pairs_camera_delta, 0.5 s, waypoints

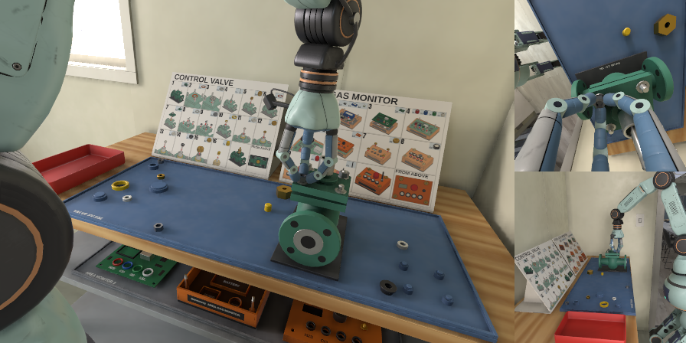R 85 4 524, -7 91 41, 92 -9 37, 12, tips 0 -16 146, 12 7 146, -11 7 146. Base. Camera 1238, 6 -91 -41

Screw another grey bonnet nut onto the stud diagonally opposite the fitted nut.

position x=+0 y=+0 z=+1 rotation rx=-1.6 ry=+21.3 rz=+9.7 grip=+4 thumb thumb_x=+0 thumb_y=-3 thumb_z=+0 index index_x=+3 index_y=+1 index_z=+0 middle middle_x=-2 middle_y=+1 middle_z=+0 | base forward=+0 left=+0 turn_left=+0.0
